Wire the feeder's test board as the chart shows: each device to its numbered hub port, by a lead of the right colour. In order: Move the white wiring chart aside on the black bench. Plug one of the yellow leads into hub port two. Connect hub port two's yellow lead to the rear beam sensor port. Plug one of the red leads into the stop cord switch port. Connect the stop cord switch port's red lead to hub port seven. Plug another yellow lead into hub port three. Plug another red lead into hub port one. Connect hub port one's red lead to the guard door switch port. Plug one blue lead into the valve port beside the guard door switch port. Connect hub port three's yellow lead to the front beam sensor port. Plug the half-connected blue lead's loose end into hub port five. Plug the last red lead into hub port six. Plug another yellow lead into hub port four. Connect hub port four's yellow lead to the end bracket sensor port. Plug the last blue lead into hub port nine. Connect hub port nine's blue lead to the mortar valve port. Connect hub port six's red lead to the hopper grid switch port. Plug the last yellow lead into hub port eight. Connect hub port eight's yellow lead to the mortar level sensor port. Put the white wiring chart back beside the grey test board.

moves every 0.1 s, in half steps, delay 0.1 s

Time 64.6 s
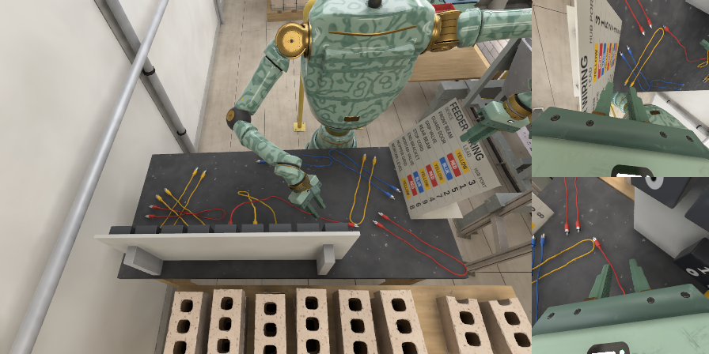C559 R534715340551579465443500418032e463677417 L640668377466594502406466505026e704611433

R604540497496462494500e578530466
R597538497496464494500
R575528498498474495500
R548518499499484497500
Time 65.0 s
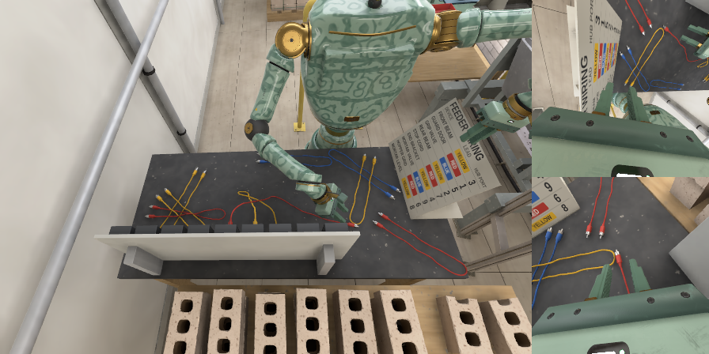C559 R557724340562575479468500405032e479683409 L640668377466594502406466505026e704611433

R522510501
R506502501500498500500
hold
hold
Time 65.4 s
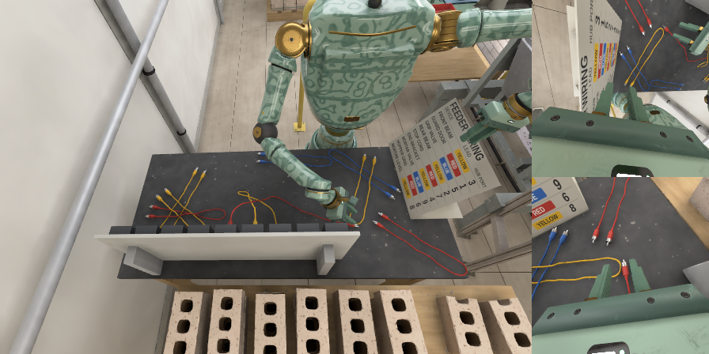C559 R564727340565575483475500403032e485683407 L640668377466594502406466505026e704611433

hold
hold
hold
hold
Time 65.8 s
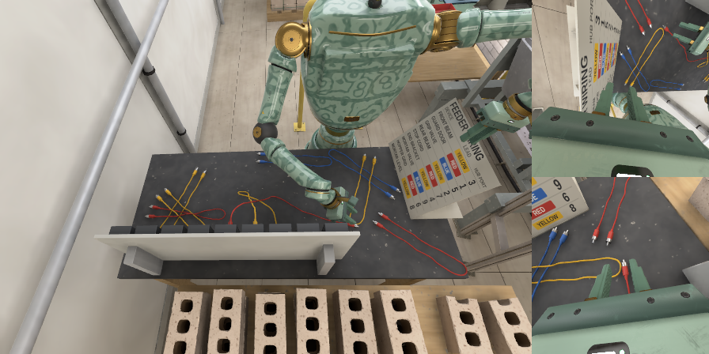C559 R564726339564575483475500403032e485683407 L640668377466594502406466505026e704611433

hold
hold
hold
hold
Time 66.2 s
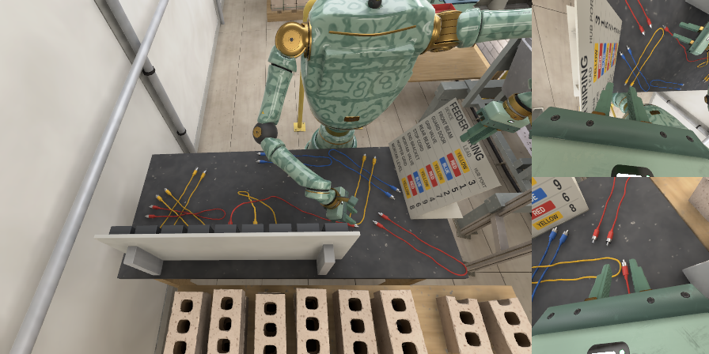C559 R563726339564575483475500403032e485683407 L640668377466594502406466505026e704611433

hold
R497514501500504500491
R494530499500508500500
R494544499500510500500
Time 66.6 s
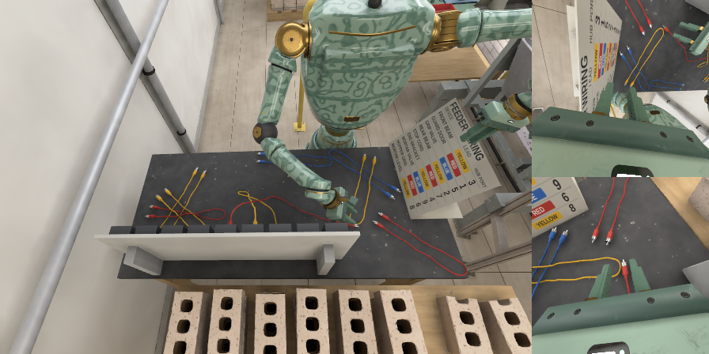C559 R563727339564575483474500403028e485684407 L640668377466594502406466505026e704611433

R494550499498512499500
R496550500
R497540501500504500500
R499528502
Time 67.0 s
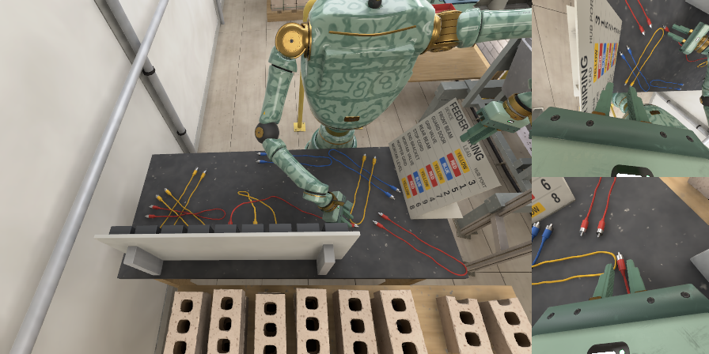C559 R562737339563574478468500405023e487687410 L640668377466594502406466505026e704611433

R497518501
R498508499
hold
R507500499
